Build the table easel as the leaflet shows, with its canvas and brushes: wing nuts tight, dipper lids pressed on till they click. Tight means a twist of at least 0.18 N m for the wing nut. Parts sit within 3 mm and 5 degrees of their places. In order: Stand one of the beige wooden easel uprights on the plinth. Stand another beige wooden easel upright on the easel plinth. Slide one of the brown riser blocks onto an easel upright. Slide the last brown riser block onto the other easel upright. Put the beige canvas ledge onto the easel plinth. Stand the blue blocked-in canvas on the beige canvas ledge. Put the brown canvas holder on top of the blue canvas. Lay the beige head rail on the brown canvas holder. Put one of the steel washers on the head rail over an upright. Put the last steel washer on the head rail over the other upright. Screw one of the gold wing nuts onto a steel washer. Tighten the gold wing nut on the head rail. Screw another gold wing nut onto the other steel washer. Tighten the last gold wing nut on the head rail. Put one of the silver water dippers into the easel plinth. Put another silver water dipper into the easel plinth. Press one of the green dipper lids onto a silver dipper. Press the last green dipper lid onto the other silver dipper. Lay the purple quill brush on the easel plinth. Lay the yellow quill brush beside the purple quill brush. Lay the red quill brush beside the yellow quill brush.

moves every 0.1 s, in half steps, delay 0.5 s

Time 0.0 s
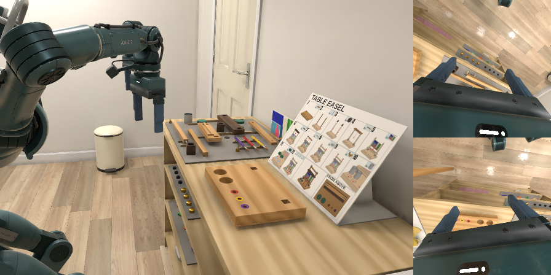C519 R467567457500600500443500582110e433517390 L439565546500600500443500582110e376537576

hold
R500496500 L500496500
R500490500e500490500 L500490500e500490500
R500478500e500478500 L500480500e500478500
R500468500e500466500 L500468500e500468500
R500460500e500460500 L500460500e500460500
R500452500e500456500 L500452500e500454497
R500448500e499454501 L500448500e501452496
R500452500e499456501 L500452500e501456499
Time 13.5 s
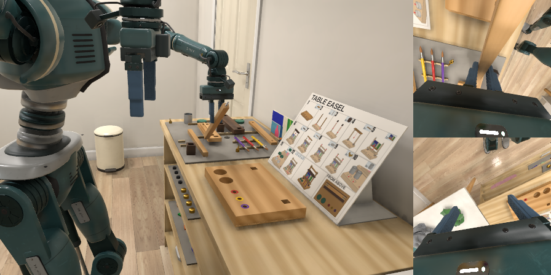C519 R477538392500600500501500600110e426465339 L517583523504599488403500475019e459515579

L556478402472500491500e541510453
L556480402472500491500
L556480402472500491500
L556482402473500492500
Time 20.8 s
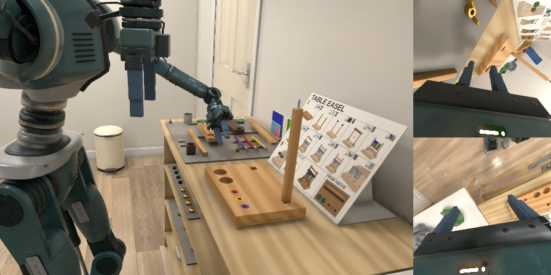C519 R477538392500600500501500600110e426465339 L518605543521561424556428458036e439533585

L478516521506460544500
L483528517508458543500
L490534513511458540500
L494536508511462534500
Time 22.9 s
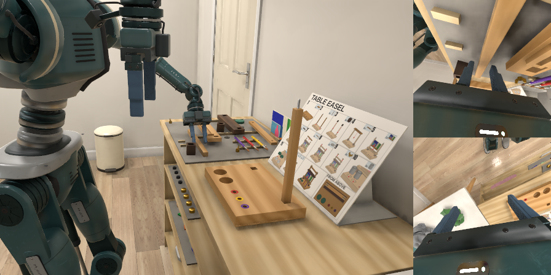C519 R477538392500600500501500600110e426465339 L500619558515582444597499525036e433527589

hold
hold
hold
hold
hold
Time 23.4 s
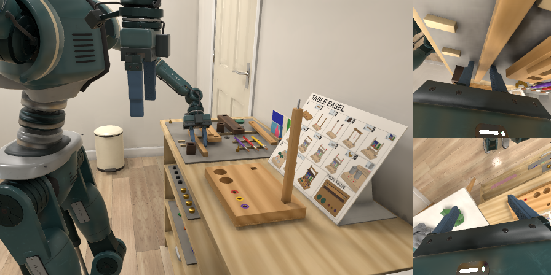C519 R477538392500600500501500600110e426465339 L500620558515582444597499525036e433528589

L500490500
L500462500
L501442499501506496500
L504442496502524482500
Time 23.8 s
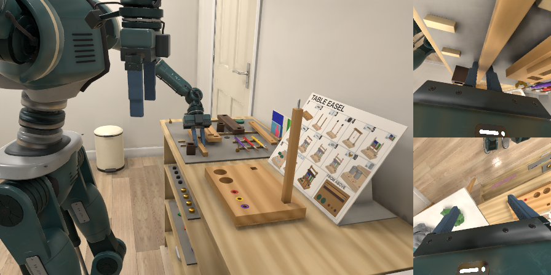C519 R477538392500600500501500600110e426465339 L500620558515582444597499525019e433528589

L509454489502540470500
L516462482502548468500
L522470474504548466500
L528474465504546463500
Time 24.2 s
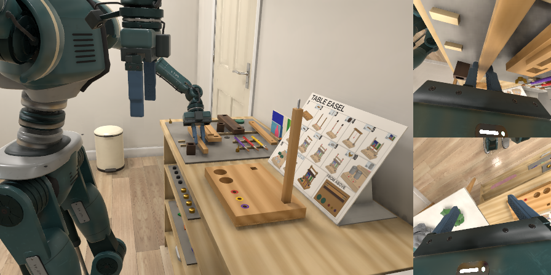C519 R477538392500600500501500600110e426465339 L500613558515582445597498524019e431524590

L531480460502544462500
L536484454502546462500
L539488451504544463500
L541488450505544462500
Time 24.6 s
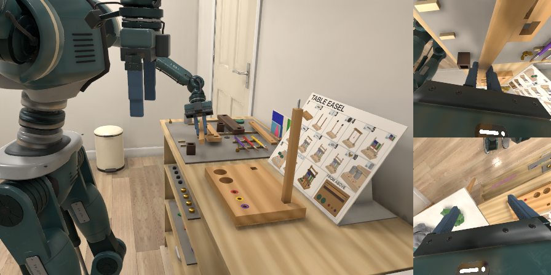C519 R477538392500600500501500600110e426465339 L504604553516579441595472487019e430522590

L538488450504544460500
L539486448504544460500
L539488451504542460500
L539486451502542459500
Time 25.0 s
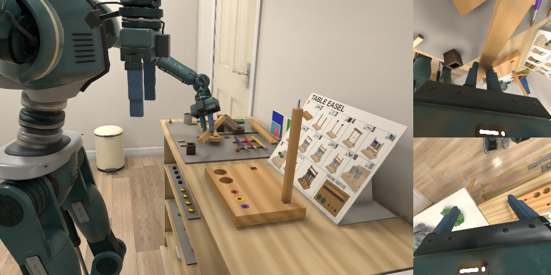C519 R477538392500600500501500600110e426465339 L511601545517576437577450460019e435526589

L536486451504542458500
L536484451505540456500
L538482453504540458500
L538480453504540458500
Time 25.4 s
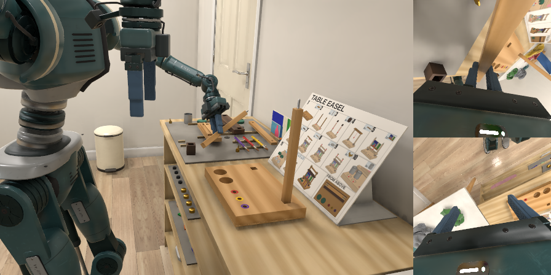C519 R477538392500600500501500600110e426465339 L519598534518573434543434439019e441530585

L538480453505540456500e532508478
L538478453505538456500
L538474453505538456500
L535474453507538455500
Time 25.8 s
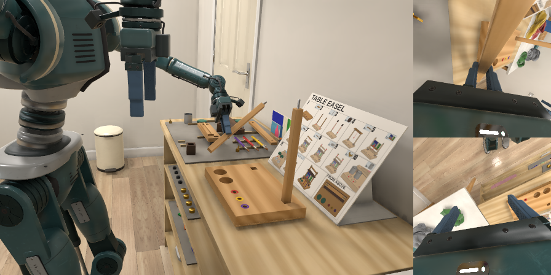C519 R477538392500600500501500600110e426465339 L527595523519569430500429430019e448535581

L536474454505538453500
L535478455504536455500
L531482460505536453500
L528490465507536455500
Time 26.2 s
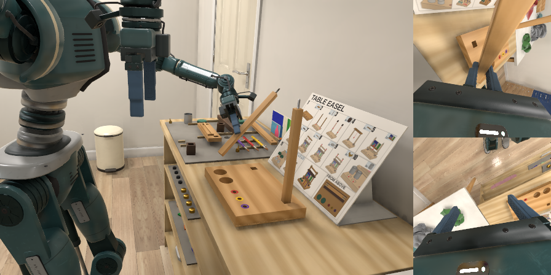C519 R477538392500600500501500600110e426465339 L535590513520565427458438434019e455537576

L522500471507534455500
L516512479507532455500
L510520487505528459500
L504522493503520472500
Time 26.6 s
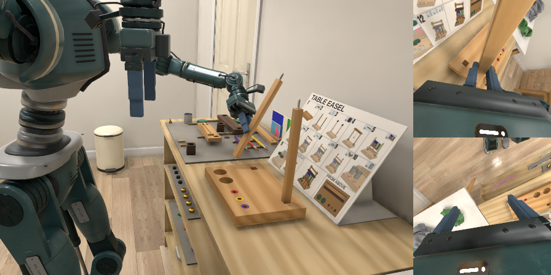C519 R477538392500600500501500600110e426465339 L543586504521561424423462448019e461540570

L501518496502512484500
L500510500502506493500
hold
L500500500
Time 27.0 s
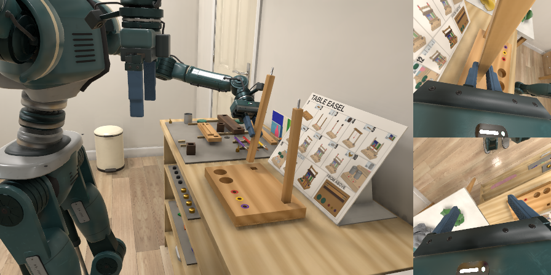C519 R477538392500600500501500600110e426465339 L546587499522558422406492468019e464544564

hold
L500502500
L500506500499500499500
L500508500499502499500
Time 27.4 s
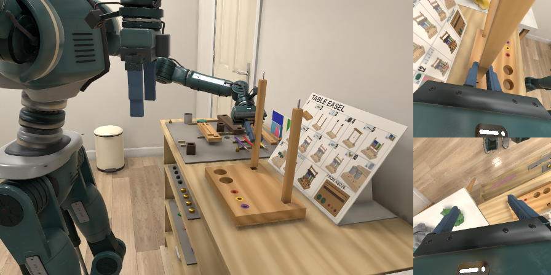C519 R477538392500600500501500600110e426465339 L547590498521557421404500474019e464545563

L499510501
L499510501
L500512500
L500510500
L500512500
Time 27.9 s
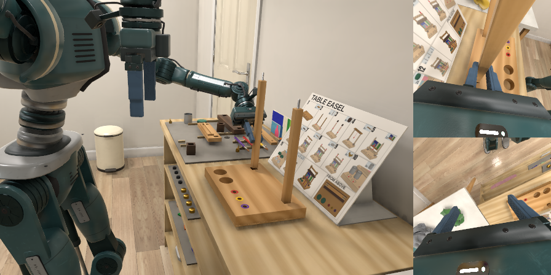C519 R477538392500600500501500600110e426465339 L547591498521557420403500474019e464546563

L500512500
L500510500
L500510500
L500510500
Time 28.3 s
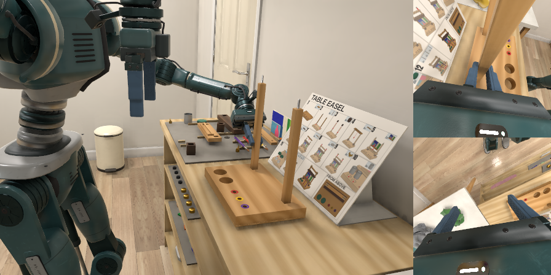C519 R477538392500600500501500600110e426465339 L547593498521557420403500474019e464547562

L500510500
L500510500
L500510500
L500510500
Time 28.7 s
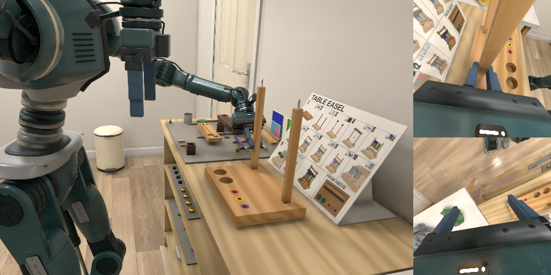C519 R477538392500600500501500600110e426465339 L547596498521557420403500474019e464548561

L500510500
hold
hold
hold
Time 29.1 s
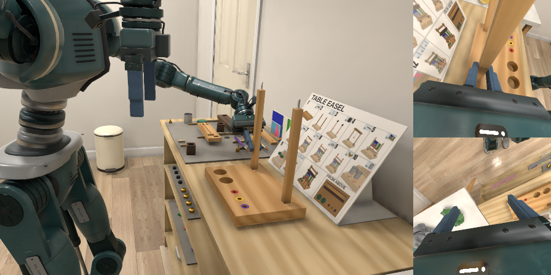C519 R477538392500600500501500600110e426465339 L547598498521557420403500474019e464549560

L500500500
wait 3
L500500500500500500531
hold
hold
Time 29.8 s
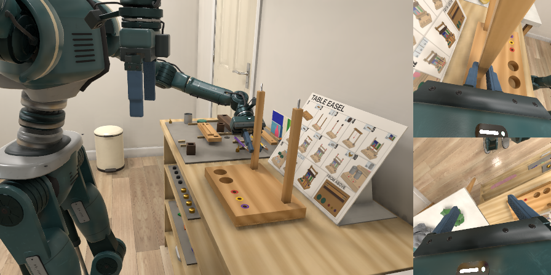C519 R477538392500600500501500600110e426465339 L547599498521557420403500474019e464549560

hold
hold
hold
L500498506
L494488523
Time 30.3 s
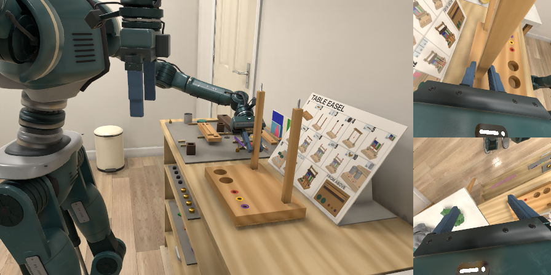C519 R477538392500600500501500600110e426465339 L547599499521557420403500474037e464549560

L488474542
L485462556
L480460560
L475470555501502499500
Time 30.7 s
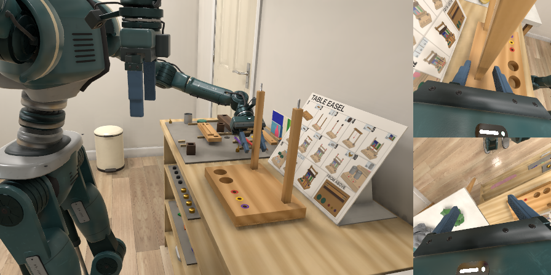C519 R477538392500600500501500600110e426465339 L546599499521557420403500474050e464549560

L464488549
L440506550501504496500
L421520554501506496500
L413526553501506496500
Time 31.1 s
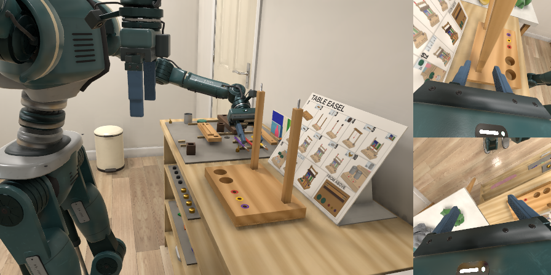C519 R477538392500600500501500600110e426465339 L543592510521557420403500474050e459545567

L410528551503506497500
L406524549504506499500
L406518549504506499500
L404514550506508500500
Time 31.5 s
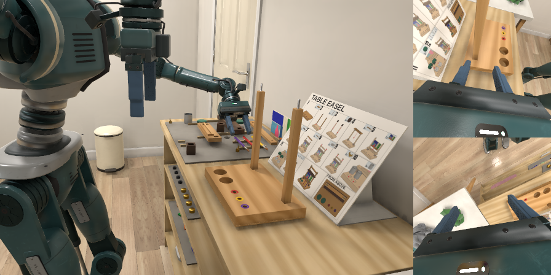C519 R477538392500600500501500600110e426465339 L531592521521558421403503477050e448543577

L407514548508510503500
L417518541513510507500
L434524533513510510500
L461530520510508510500
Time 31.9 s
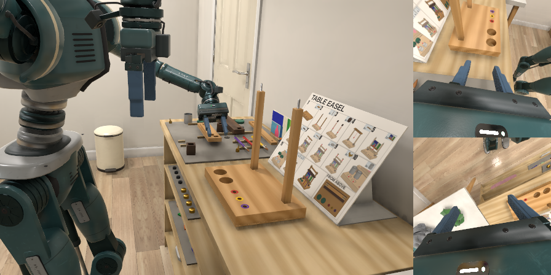C519 R477538392500600500501500600110e426465339 L511597532519560422402506481050e432536586

L484528510507506507500
L496516501
hold
L500500500501500501500
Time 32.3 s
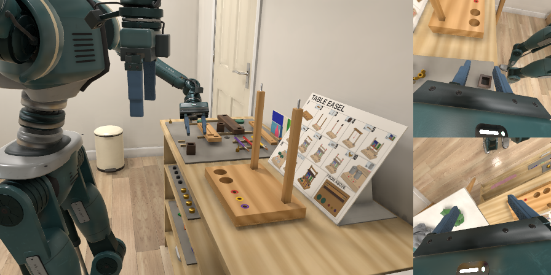C519 R477538392500600500501500600110e426465339 L493602541510567426401502488050e423526591

hold
hold
L501518499
L501534499499500499500
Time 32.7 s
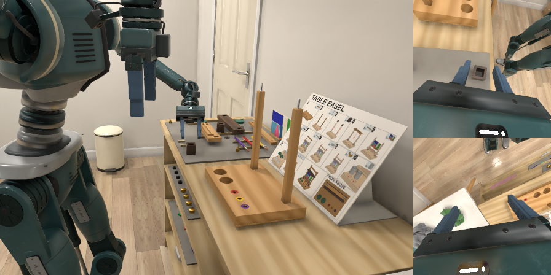C519 R477538392500600500501500600110e426465339 L492605542507569428400500490050e424528590

L500546500
L500546500
L500538500
L500526500
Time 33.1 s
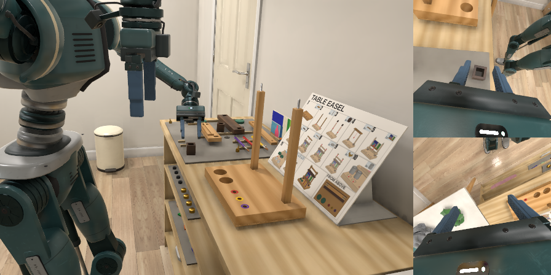C519 R477538392500600500501500600110e426465339 L492606542507569428400500490050e424529590

L500514500
hold
hold
hold
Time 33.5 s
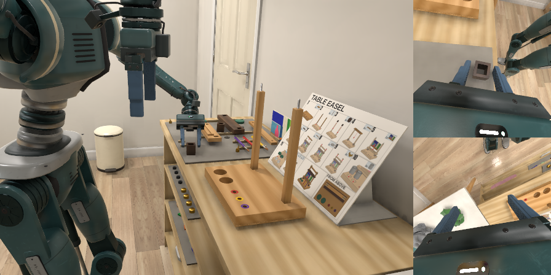C519 R477538392500600500501500600110e426465339 L492616542507569428400500490050e426535588

L500498500500500500460
L500498500500500500460
L500500500500500500460
L500500500500500500460
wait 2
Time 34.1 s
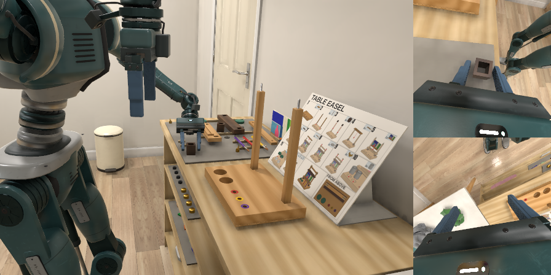C519 R477538392500600500501500600110e426465339 L492617541507569428400500490050e426536587

L500492500
L501478501
L507456499
L517432492500498500500
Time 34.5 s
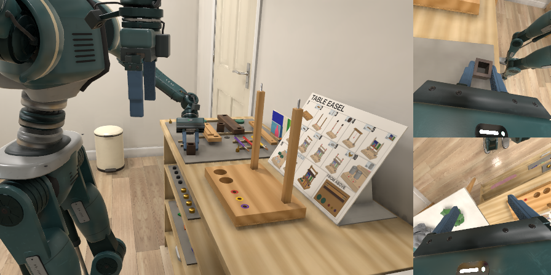C519 R477538392500600500501500600110e426465339 L492617541507569428400500490034e426536587

L533420482
L549418473500496503500
L562422466500496503500
L567426463500496500500e538504491
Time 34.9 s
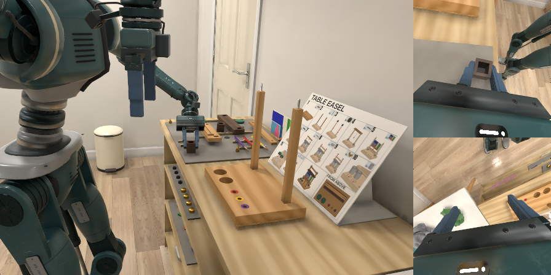C519 R477538392500600500501500600110e426465339 L493610541508569428401500490033e426533589

L569428462500496500500
L567424460500496500500
L562422460500496500500
L556418460500494500500
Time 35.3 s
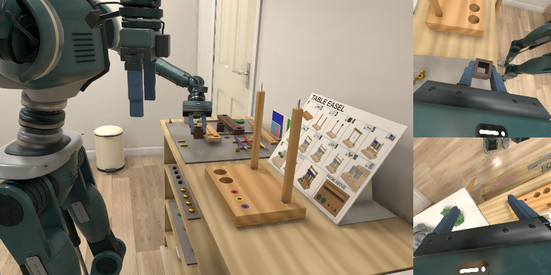C519 R477538392500600500501500600110e426465339 L502595536508569428401499488033e428530589

L550414460500494500500
L545410463500496500500
L542410460500496500500
L542412457500494500500
